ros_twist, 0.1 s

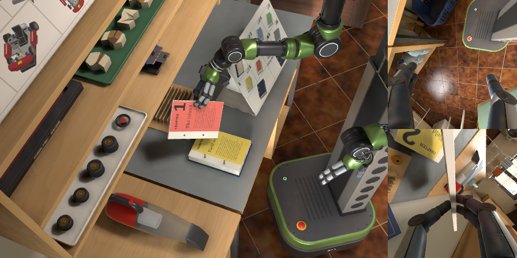R 572 -138 224, 59 64 -50, -36 76 55, 1, tips 0 -9 144, 12 10 146, -12 10 146. L 137 222 118, 28 1 -96, -96 -3 -28, 126, tips 0 75 145, 12 -74 147, -12 -74 147. Base. Camera 670 798 1485, -4 -55 -84, -98 19 -8

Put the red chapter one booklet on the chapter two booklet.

right_twist: {linear: {x: -0.098, y: 0.084, z: -0.057}, angular: {x: 0.75, y: 0.31, z: -0.52}}
right_gripper: {position: 0.000}
right_thumb: {thumb_x: 0.000, thumb_y: 0.000, thumb_z: 0.000}
right_index: {index_x: 0.000, index_y: 0.000, index_z: 0.000}
right_middle: {middle_x: 0.000, middle_y: 0.000, middle_z: 0.000}
left_twist: {linear: {x: 0.000, y: 0.000, z: 0.000}, angular: {x: 0.00, y: 0.00, z: 0.00}}
left_gripper: {position: 0.126}
left_thumb: {thumb_x: 0.000, thumb_y: 0.000, thumb_z: 0.000}
left_index: {index_x: 0.000, index_y: 0.000, index_z: 0.000}
left_middle: {middle_x: 0.000, middle_y: 0.000, middle_z: 0.000}
cmd_vel: {linear: {x: 0.000, y: 0.000}, angular: {z: 0.00}}
